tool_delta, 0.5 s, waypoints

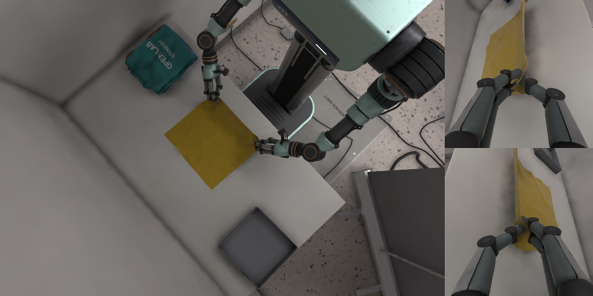R -23 1257 337, 12 58 -81, -58 -62 -53, 0, tips 0 3 141, 12 5 148, -12 5 147. L 147 1255 149, -79 57 20, 58 62 53, 0, tips 0 6 145, 12 -2 146, -12 -1 146. Base. Camera 1322, 0 99 10, 100 0 0

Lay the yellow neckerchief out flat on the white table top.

R506445494495498496501t500520487i500474485m500478487 L505554493504498504500t500473483i500522488m500521488
